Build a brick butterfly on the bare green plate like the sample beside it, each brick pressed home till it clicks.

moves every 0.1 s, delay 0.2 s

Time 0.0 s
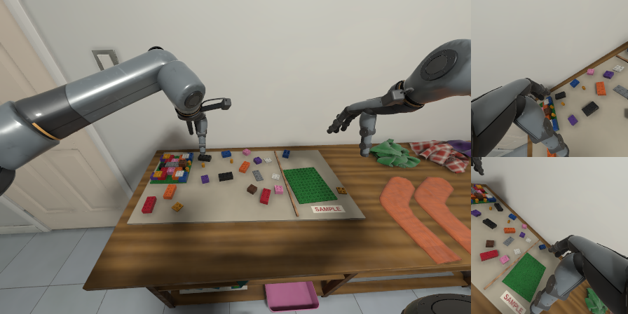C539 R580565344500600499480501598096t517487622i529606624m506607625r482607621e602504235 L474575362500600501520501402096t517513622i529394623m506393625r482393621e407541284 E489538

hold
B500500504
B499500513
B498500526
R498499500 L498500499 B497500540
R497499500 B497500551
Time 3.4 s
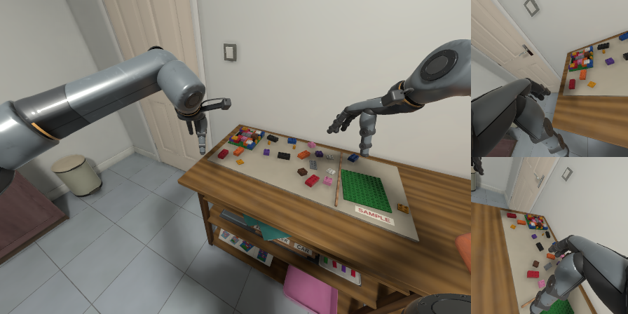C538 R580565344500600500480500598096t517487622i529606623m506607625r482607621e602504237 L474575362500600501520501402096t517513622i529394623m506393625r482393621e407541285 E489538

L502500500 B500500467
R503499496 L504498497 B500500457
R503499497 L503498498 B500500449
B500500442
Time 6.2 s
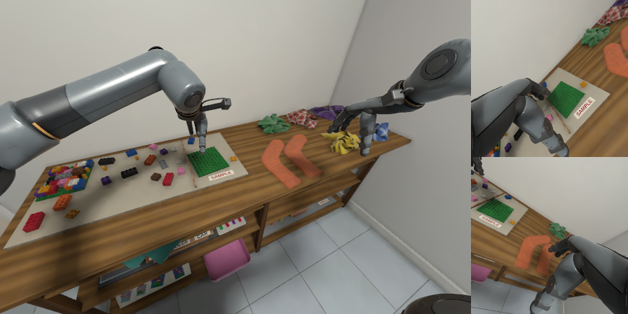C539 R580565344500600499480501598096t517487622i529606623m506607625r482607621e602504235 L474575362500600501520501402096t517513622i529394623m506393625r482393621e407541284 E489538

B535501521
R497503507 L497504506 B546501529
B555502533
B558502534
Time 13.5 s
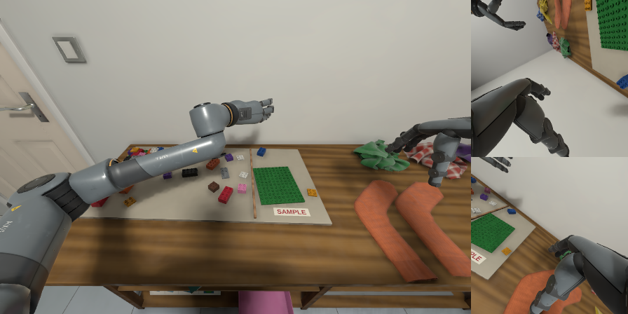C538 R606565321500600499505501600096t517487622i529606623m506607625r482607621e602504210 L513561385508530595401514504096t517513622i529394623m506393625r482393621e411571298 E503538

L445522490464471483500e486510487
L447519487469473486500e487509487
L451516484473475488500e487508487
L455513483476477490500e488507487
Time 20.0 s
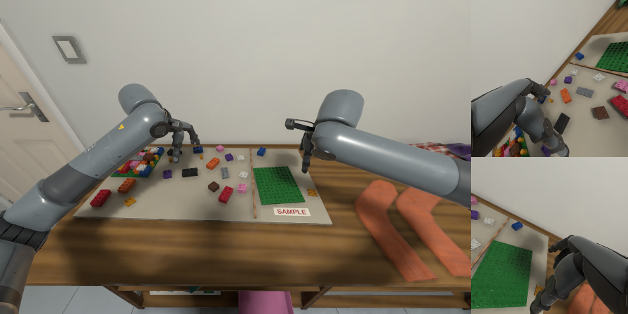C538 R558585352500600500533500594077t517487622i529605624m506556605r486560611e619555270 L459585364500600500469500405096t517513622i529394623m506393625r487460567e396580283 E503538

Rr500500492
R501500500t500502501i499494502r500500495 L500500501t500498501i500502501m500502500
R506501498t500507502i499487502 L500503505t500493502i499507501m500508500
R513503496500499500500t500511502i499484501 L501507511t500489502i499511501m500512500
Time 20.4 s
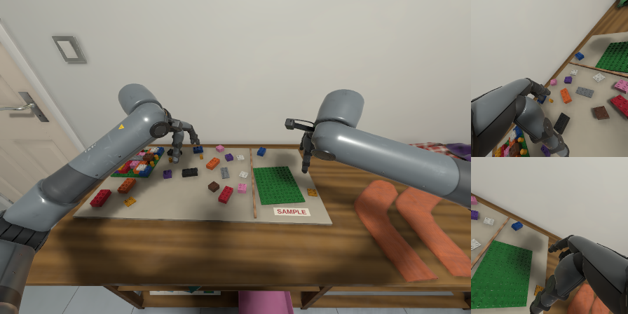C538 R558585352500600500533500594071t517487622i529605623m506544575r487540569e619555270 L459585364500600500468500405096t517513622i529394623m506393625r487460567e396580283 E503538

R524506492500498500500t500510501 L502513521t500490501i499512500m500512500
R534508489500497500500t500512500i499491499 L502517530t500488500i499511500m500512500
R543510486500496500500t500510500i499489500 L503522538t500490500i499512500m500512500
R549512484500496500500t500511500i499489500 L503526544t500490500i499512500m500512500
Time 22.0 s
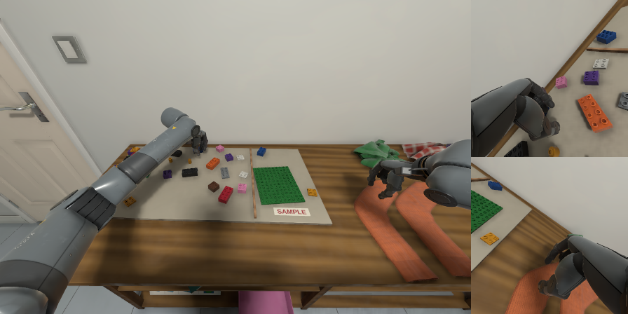C538 R614602334500600500517500599021t518520623i526570624m506544574r487540566e622525224 L461613404500600500468500405029t517477623i525431625m506431624r487460566e419582299 E503538

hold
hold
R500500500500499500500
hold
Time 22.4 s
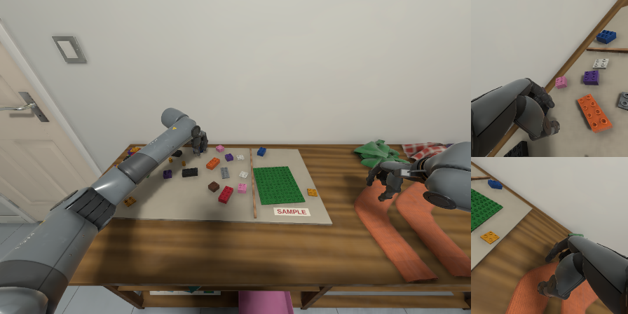C538 R614603334500600500517500599026t517517624i526575624m506544575r487540567e622526224 L461613404500600500468500405028t517476623i526431624m506431624r487460567e419582299 E503538

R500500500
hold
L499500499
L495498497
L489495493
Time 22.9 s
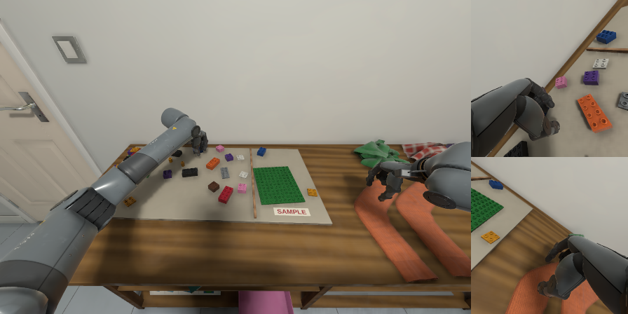C538 R614603334500600500516500599026t517517624i526575624m506544575r487540567e622526224 L461613404500600500468500405028t517476623i526431624m506431624r487460567e419582299 E503538

L480493486
L472492480
L468493477
L468496477
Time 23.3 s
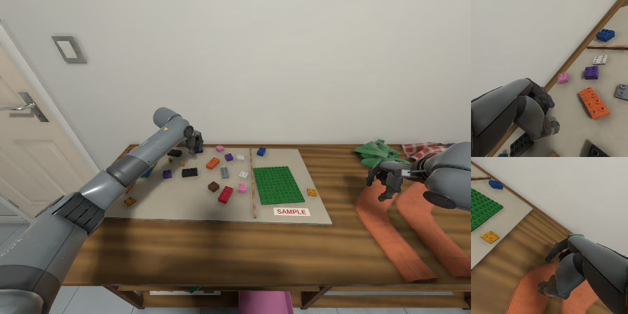C538 R614603334500600500516500599026t517517624i526575624m506544575r487540567e622526224 L454611399500600500469500405028t517476623i526431624m506431624r487460567e414583296 E503538

L475503483499500500500
L486509491
L495509497
L499505499
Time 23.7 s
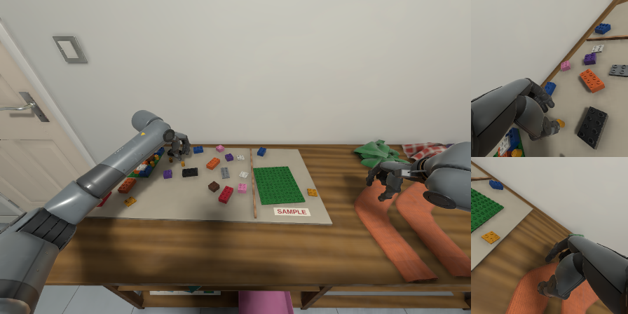C538 R614603334500600500516500599026t517517624i526575624m506544575r487540567e623526225 L443610391500600500469500405028t517476623i526431624m506431624r487460567e403585288 E503538

L500502500
hold
hold
hold
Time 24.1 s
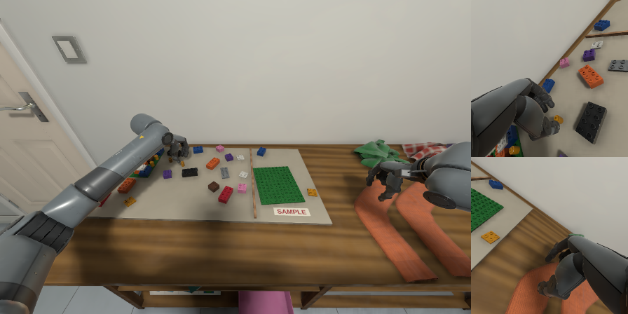C538 R614603334500600500516500599026t517517624i526575624m506544575r487540567e622526225 L442613390500600500469500405028t517476623i526431624m506431624r487460567e402586286 E503538

L500501500
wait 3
L500503500
L500508500
L500512499e498501497
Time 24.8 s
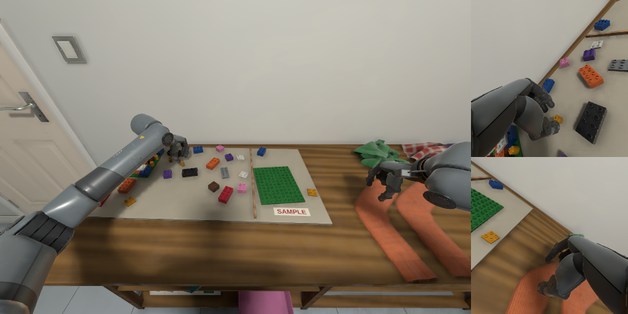C538 R614603334500600500516500599026t517517624i526575624m506544575r487540567e622526225 L442613390500600500469500405028t517476623i526431624m506431624r487460567e402586286 E503538

L500514500t500498500i500502500m500502500
L499512500t500496500i500504500m500505500
L500508500t500496500
L500504500t500496500i500504500m500505500
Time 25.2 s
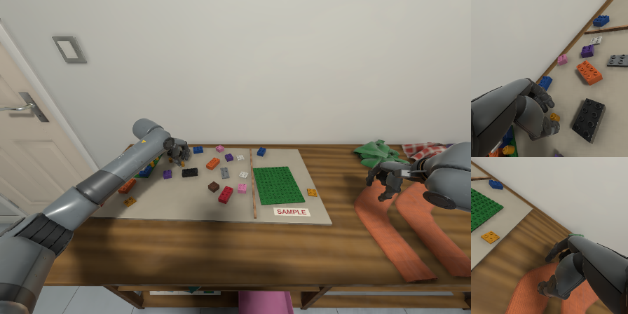C538 R614603334500600500516500599026t517517624i526575624m506544575r487540567e622526225 L442618390500600500469500405028t517475623i525431624m506431624r487460567e402587285 E503538

Lt500497500i500504500m500505500
Lt500497500i500504500m500505500
Lt500497500i500504500m500505500
Lt500497500i500504500m500505500
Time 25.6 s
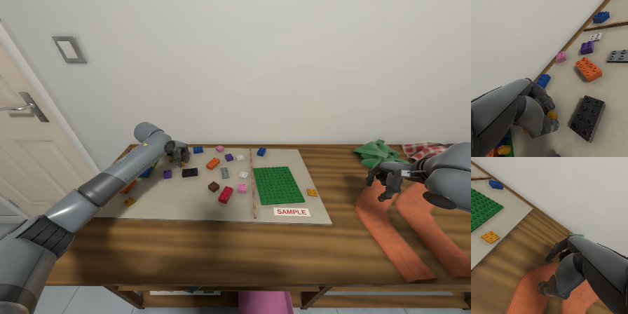C538 R614603334500600500516500599026t517517624i526575624m506544575r487540567e622526225 L442620390500600500469500405018t517471623i525436624m506437624r487460567e402587285 E503538

Lt500497500i500504500m500505500
Lt500496500i500505500m500505500
L501494499t499500500i500501500m500501500
L503487499t500496499i500501499m500502499r500500499
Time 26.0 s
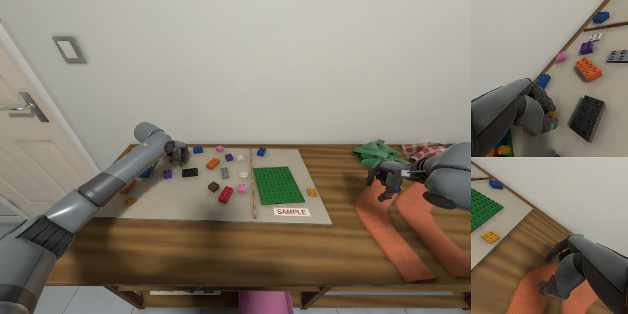C538 R614603334500600500516500599026t517517624i526575624m506544575r487540567e622526225 L442620390500600500469500405011t517468623i525440625m506442625r487460567e402587285 E503538

L514481496t501491497i500503498m500503497r500500497
L527480493t501489496i500504498m500504497
L538485489t501490497r500500497
L546491487500499500500i500505499m500505498r500500497
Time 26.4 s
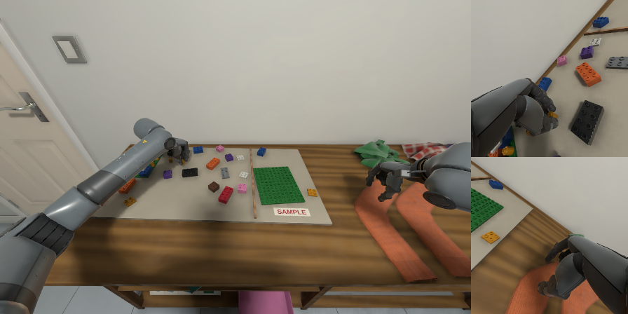C538 R614603334500600500516500599026t517517624i526575624m506544575r487540567e623526225 L445615390500600500469500405009t517468623i525442624m506444625r487460566e402586286 E503538

L551496486t500492498r500500497
L553498486t501491498r500500497
L552499486r500500497
L552498486500499500500
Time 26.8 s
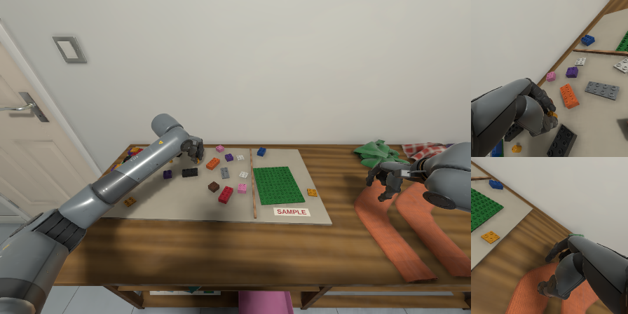C538 R614603334500600500516500599026t517517624i526575624m506544575r487540567e622526225 L463611384500600500469500405008t517467623i525442624m506444624r487460562e407588289 E503538

L553499485r500499497
L553499485t500492497
L552499486t501491497e528499513
L552498486500499500500r500499499e530497513
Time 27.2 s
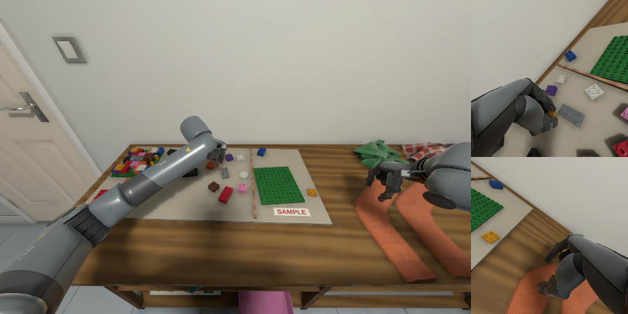C538 R614603334500600500516500599026t517517624i526575624m506544575r487540567e622526225 L487610378500600500471500404007t517466623i525442625m506444624r487460559e418590294 E503538

L552499486t501492498
L552499485t500493499i500504499m500504499r500498499
L552499485500500500500t500494499
L552499486500499501500i500503499m500503499
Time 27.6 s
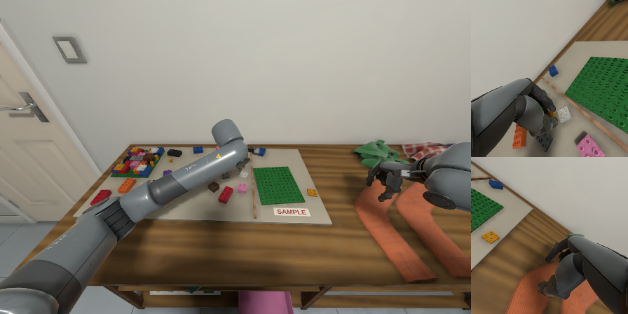C538 R614603334500600500516500599026t517517624i526575624m506544575r487540567e622526225 L510610372500600500472500404008t517467623i525442625m506444624r487458557e431590300 E503538

L552499486
L552499485r500501501e538489505
L552499485e535480506
L550500486500499499500e536480503
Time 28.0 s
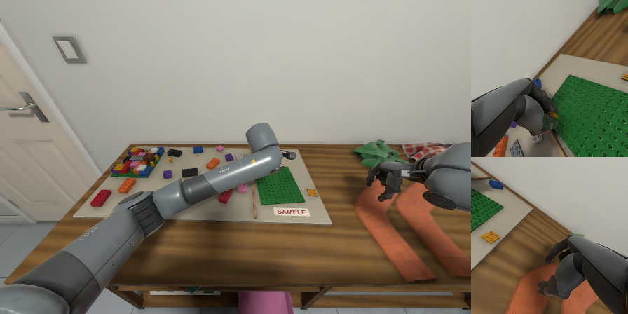C538 R614603334500600500516500599026t517517624i526575624m506544575r487540567e622526225 L533610366499600499472499404008t517467624i525442625m506444625r486457556e449588303 E503538

L545503488t501492498i500504499m500504498
L539506489t501491497i500505498
L525510493t501490497m500505498r500499499
L512513497t501492497i500504498m500504498
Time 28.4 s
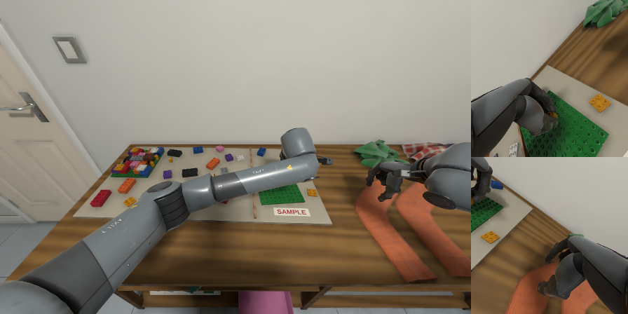C538 R614603334500600500516500599026t517517624i526575624m506544575r487540567e622526225 L555610360499600499473499404008t517467624i525442625m506444625r487458557e465581303 E503538

L502510499t501493498i500503499
L499505500t500494498
L499502500r500500501
L500502500
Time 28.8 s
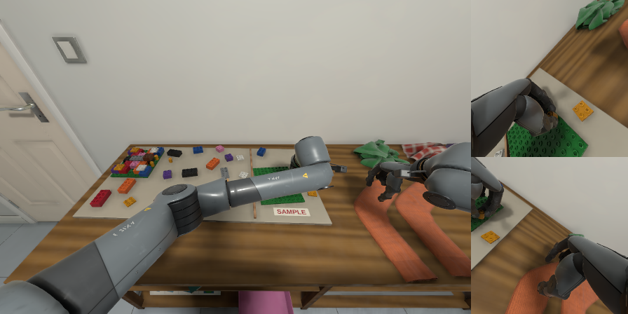C538 R614603334500600500516500599026t517517624i526575624m506544575r487540567e622526225 L562615358499600499473499404008t517467623i525442624m506444625r486457556e471581301 E503538

hold
hold
hold
hold
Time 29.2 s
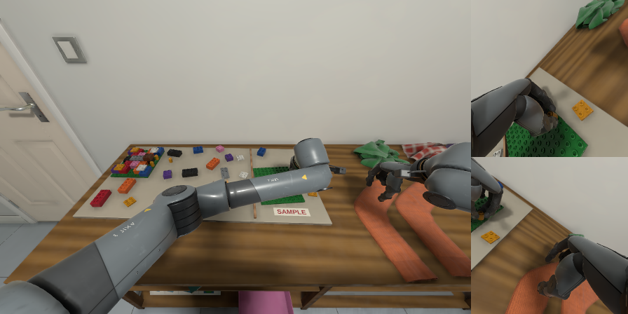C538 R614603334500600500516500599026t517517624i526575624m506544575r487540567e622526225 L562616358499600499473499404008t517467623i525442624m506444625r486457557e471582301 E503538

hold
L499502500
L499503500501500501500
L500503499
L500502498
L500503499
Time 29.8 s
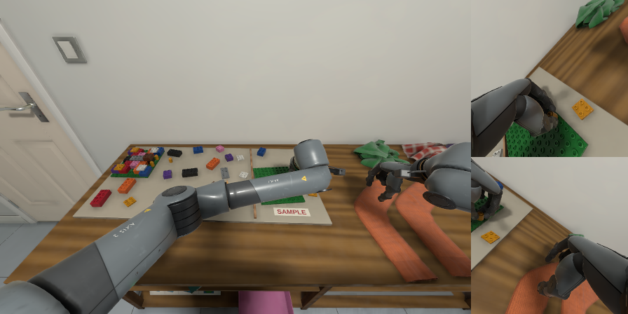C538 R614603334500600500516500599026t517517624i526575624m506544575r487540567e622526225 L561616358499600500473500404008t517467623i525442624m506444625r486457557e471582301 E503538

L499503501
L499502502
L499502502
hold
